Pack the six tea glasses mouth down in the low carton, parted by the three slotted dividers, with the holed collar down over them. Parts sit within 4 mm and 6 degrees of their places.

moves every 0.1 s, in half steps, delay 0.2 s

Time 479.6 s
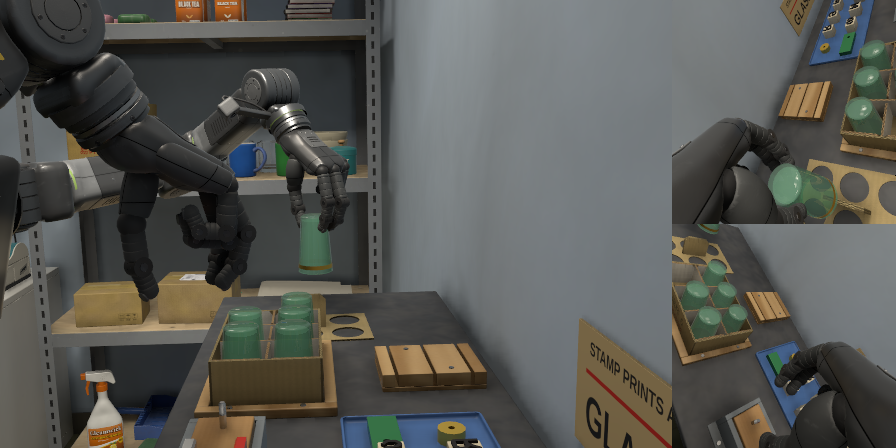C509 R465532389500600500580500560047t515516624i524578626m506578626r490540566l479539560e408523318 L488538499500600501428500569035t516479624i524429625m507429625r490458557l478458551e423523569

L439478405e532470466
L443488407e536472460
L451512411
L462536422
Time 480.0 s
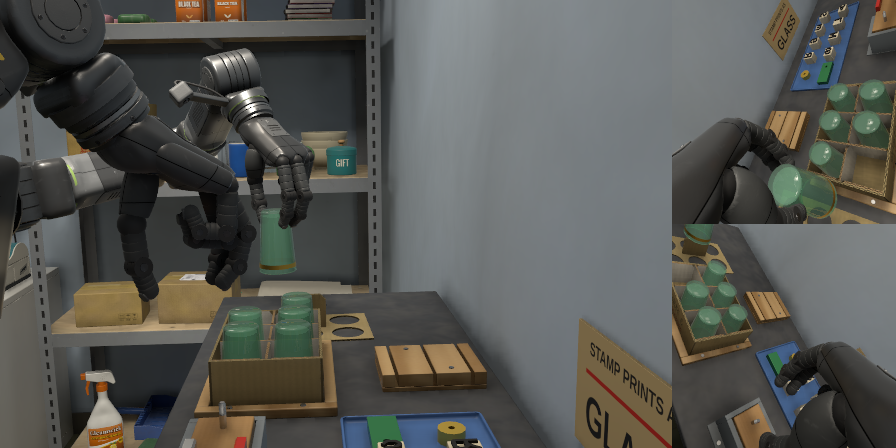C509 R465532389500600500580500560047t515516624i524578626m506578626r490540566l479539560e408523318 L475533480500600501428500569035t515479624i524430625m507429625r490457556l478458551e428518564

L475548451
L489546479
L496528498
hold
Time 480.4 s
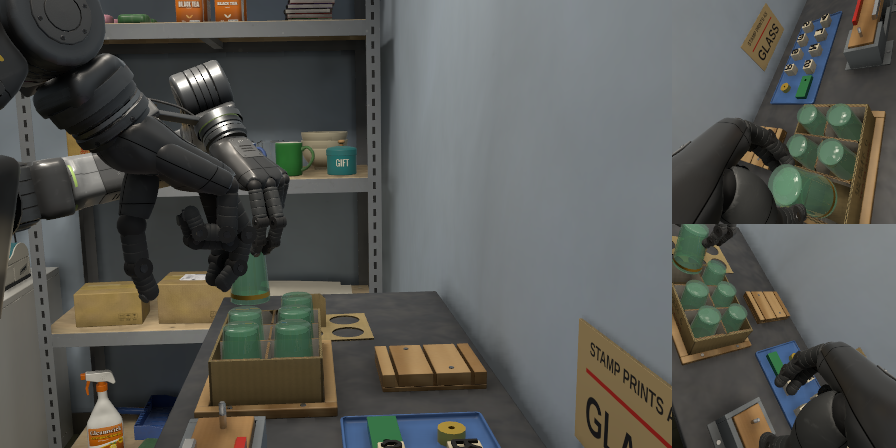C509 R465532388500600500580500560047t515516624i524578626m506578626r490540566l479539560e408523318 L469541466500600501428499569035t515479624i524430625m507429625r490457556l478458551e435517556

L498498502
hold
hold
hold
L498508502
